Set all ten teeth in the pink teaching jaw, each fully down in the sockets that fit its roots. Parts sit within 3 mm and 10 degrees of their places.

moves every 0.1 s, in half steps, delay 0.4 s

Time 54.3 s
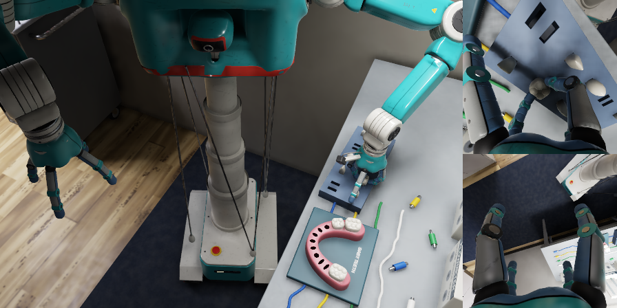C550 R421645362500600500600500494126t500427623i572500623m500572623r428500623e384593423 L587735424500600500416500554025t500520623i596500608m500481623r408500612e628638463

L500486502i495500504r504500503
L500468500500498498500i495500504m500514493r506500504
L497444497500490500500i495500504r506500504
L494428491500482500500i495500504m500513494r506500504
L484434475500472500500i494500504r506500504
L470448454500464500500i494500504r506500503
L459470432500458500500i494500504r505500503
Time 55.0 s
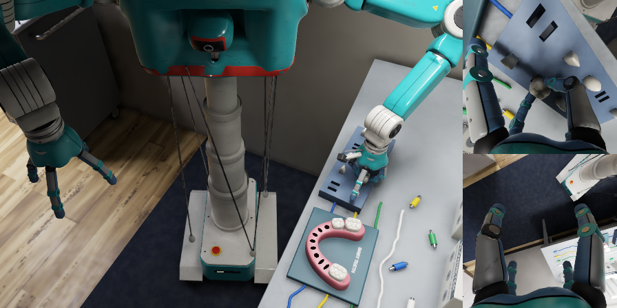C550 R421645362500600501600500494126t500427623i572500623m500572623r428500623e384593423 L587730424501600500415500553022t500518622i591500613m500483622r412500615e629633464

L450488415500456500500i494500503r504500502
L445498409500454500500r504500502
L445500409500452500500
L445500409500452500500i496500502
L445500409500452500500
